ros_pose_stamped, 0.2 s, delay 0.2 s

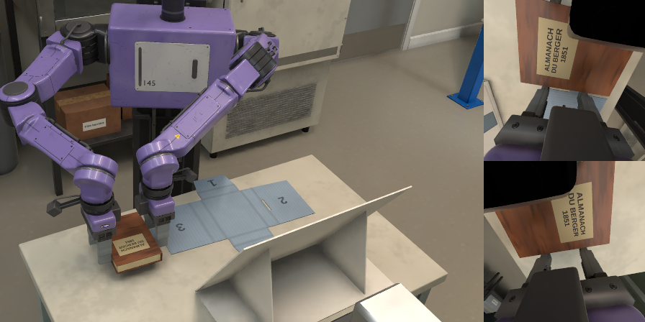R 611 -164 42, 0 0 -100, 93 37 0, 56. L 563 -40 43, -1 0 -100, -93 -37 0, 56. Camera 1600 -55 1010, -80 15 -58, 11 99 10
right_pose: {position: {x: 0.6110, y: -0.1636, z: 0.0418}, orientation: {x: 0.560, y: 0.828, z: 0.000, w: 0.000}}
right_gripper: {position: 0.0560}
left_pose: {position: {x: 0.5626, y: -0.0397, z: 0.0434}, orientation: {x: 0.828, y: -0.560, z: -0.002, w: 0.001}}
left_gripper: {position: 0.0559}

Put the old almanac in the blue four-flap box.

right_pose: {position: {x: 0.6095, y: -0.1593, z: 0.0666}, orientation: {x: 0.559, y: 0.829, z: 0.002, w: -0.003}}
right_gripper: {position: 0.0554}
left_pose: {position: {x: 0.5634, y: -0.0435, z: 0.0679}, orientation: {x: 0.829, y: -0.560, z: 0.002, w: 0.004}}
left_gripper: {position: 0.0560}
